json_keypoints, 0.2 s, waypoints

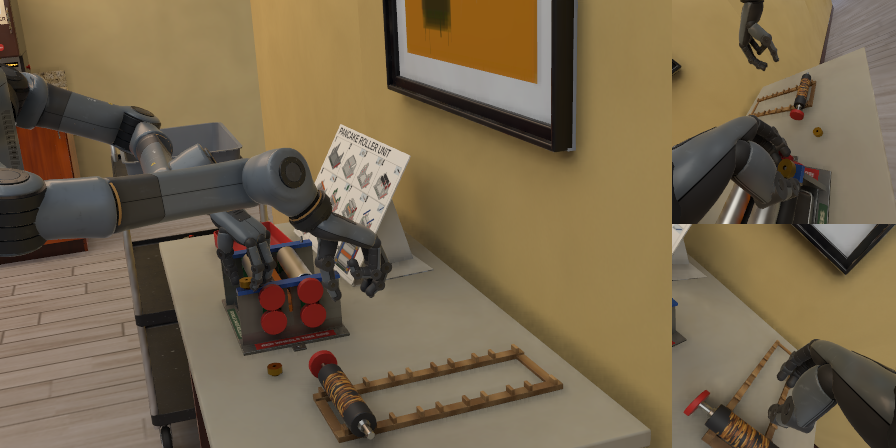R 655 -338 188, -1 0 -100, 99 17 -1, 34, tips 17 21 124, 26 72 125, 6 72 124, -13 40 67. L 509 -79 126, -1 -1 -100, -73 68 0, 31, tips 18 -23 123, 26 -72 124, 6 -70 124, -13 -41 61. Base. Camera 455 -1486 666, 15 94 -31, 98 -18 -8
{"right": {"points": [656.7, -337.5, 308.3, 628.6, -342.6, 188.6, 682.2, -333.4, 188.0], "thumb": [16.6, 21.0, 123.5], "index": [25.8, 71.7, 124.8], "middle": [5.6, 72.1, 124.3], "ring": [-13.1, 40.3, 66.7]}, "left": {"points": [509.9, -78.0, 246.2, 490.4, -61.1, 126.3, 527.8, -96.2, 126.2], "thumb": [18.0, -22.9, 123.3], "index": [25.8, -71.8, 123.9], "middle": [5.6, -69.5, 124.3], "ring": [-13.3, -41.0, 61.5]}, "base": [0.0, 0.0, 0.000]}

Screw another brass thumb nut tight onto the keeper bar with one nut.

{"right": {"points": [656.5, -338.0, 308.3, 628.4, -343.2, 188.6, 682.3, -333.9, 188.0], "thumb": [17.0, 20.4, 123.4], "index": [26.2, 72.3, 124.8], "middle": [5.6, 72.0, 124.3], "ring": [-13.2, 40.3, 66.5]}, "left": {"points": [509.5, -79.6, 246.0, 487.5, -66.7, 126.1, 530.7, -92.3, 125.9], "thumb": [17.3, -23.5, 123.3], "index": [25.6, -70.3, 123.9], "middle": [5.6, -69.8, 124.3], "ring": [-13.3, -40.0, 66.5]}, "base": [-0.2, 0.0, -0.001]}
